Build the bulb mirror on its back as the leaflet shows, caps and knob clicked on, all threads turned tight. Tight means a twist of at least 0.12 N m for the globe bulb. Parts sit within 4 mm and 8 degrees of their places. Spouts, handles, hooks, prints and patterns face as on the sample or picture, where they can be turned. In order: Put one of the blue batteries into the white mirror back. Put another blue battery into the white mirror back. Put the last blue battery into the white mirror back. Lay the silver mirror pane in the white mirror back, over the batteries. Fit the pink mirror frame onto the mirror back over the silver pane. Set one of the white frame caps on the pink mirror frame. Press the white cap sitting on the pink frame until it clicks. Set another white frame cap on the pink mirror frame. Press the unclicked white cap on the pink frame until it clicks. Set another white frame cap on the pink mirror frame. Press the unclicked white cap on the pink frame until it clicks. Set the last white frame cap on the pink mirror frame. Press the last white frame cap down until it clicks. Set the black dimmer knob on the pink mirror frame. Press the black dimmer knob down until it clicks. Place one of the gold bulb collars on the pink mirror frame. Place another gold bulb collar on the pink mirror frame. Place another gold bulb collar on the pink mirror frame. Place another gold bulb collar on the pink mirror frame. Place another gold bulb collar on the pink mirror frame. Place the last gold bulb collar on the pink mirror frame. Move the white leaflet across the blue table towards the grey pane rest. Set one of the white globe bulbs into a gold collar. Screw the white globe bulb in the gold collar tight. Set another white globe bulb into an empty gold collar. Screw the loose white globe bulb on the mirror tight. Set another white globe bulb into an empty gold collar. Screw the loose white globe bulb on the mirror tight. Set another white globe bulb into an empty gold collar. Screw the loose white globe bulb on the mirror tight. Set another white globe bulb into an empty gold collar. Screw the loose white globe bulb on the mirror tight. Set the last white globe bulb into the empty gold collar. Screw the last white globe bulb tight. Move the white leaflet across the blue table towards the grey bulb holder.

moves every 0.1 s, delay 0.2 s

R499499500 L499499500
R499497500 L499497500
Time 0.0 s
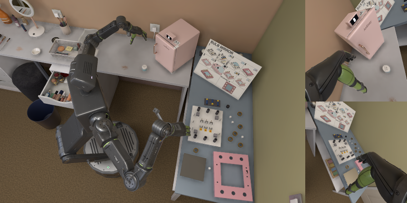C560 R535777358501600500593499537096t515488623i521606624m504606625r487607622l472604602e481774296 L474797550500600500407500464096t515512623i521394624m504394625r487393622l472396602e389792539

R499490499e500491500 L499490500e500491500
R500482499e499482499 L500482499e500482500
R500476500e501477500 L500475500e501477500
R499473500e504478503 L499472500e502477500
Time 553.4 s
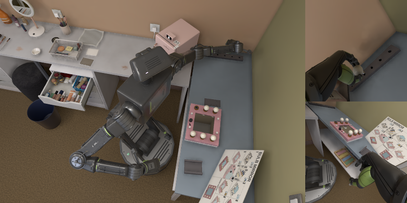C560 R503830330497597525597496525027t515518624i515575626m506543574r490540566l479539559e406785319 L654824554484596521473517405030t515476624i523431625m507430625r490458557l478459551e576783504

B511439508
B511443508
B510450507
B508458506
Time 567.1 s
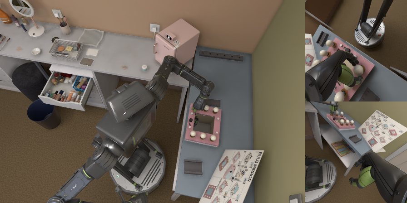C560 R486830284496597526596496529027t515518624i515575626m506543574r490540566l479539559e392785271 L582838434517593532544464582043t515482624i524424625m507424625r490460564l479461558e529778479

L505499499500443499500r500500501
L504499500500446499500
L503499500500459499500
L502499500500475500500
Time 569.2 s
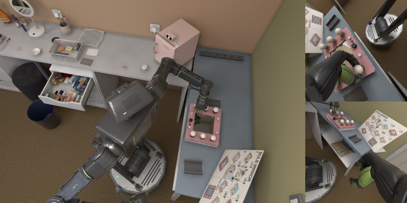C560 R486830284496597526596496529027t515518624i515575626m506543574r490540566l479539559e392785271 L583838434511593535529464589029t516475624i524432625m506432625r490460559l479461554e526781479

L497500503500554501500
L497500504500554501500r499499499l500499499
L498500505500555501500
L499500505501555501500
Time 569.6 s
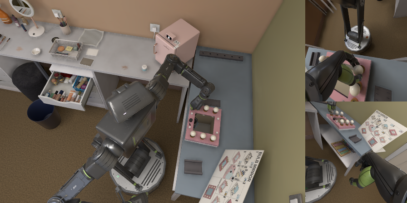C560 R486830284496597526596496529027t515518624i515575626m506543574r490540566l479539559e392785271 L582838434533593515584464539029t516475624i524432625m506432625r491459558l479460552e533774479

L500499505501553501500r500499499
L500499504500539501500
L500500503500525501500
L500499502501512500500
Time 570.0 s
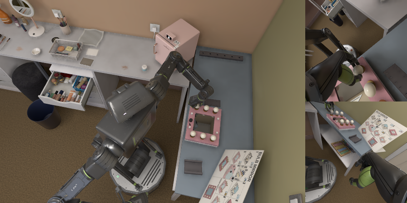C560 R486830284496597526596496529027t515518624i515575626m506543574r490540566l479539559e392785271 L582838435534593487587464466029t515476624i524432625m506432625r490458557l478459551e536768480

L499499501
hold
Lt502482495r500499499
L500499500500500500500
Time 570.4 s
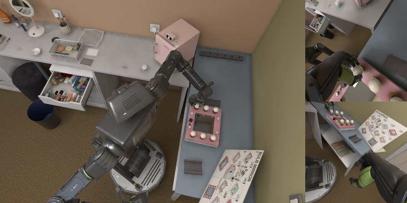C560 R486830284496597526596496529027t515518624i515575626m506543574r490540566l479539559e392785271 L582838435529593480576464446029t515476624i524432625m506432625r490458556l478459551e536767480

hold
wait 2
L499499501500498500500t501485496i499505498m500505498
L499499501500495500500t500494499i499502500m500502500
L499499500501488500500t500501500i500499500m500499500
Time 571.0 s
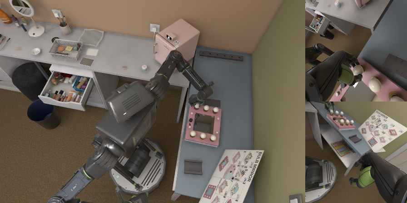C560 R486830284496597526596496529027t515518624i515575626m506543574r490540566l479539559e392785271 L582838435529593479576464446029t516475624i524432625m506432625r490457556l478459551e536767480

L499499499501479500500t500502500i500497500m500497500
L499499497500464499500t501504500i500495500m500495500
L500500496500450499500t501504500i500494500m500495500r500501504l500501502
L500500495500444499500m500496500r500501503l501502505e493513499
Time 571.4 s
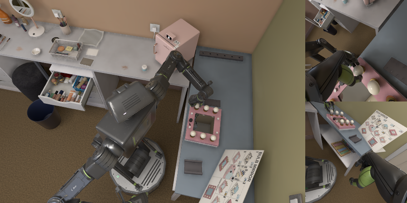C560 R486830284496597526596496529027t515518624i515575626m506543574r490540566l479539559e392785271 L582838435532594485584465459033t515478624i524431625m507430625r490457556l478459551e536768480

L501499495500443499500t499502500r500502507l500501504e491514499
L502499495500443499500t499500500r500501504e487517500
L503500495500442499500l500500502e485519499
L503499495500443499500r500500502
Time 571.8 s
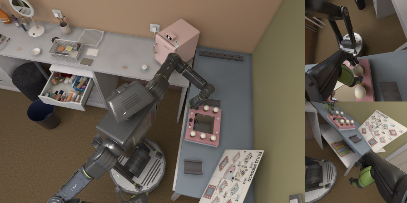C560 R486830284496597526596496529027t515518624i515575626m506543574r490540566l479539559e392785271 L582838434534593512588464530042t516482624i524425625m507425625r490459560l478460555e533773479

L504499496500444499500
L504500498500444500500r500500502l500500502
L505499499500443500500r500500502
L505499499500443499500
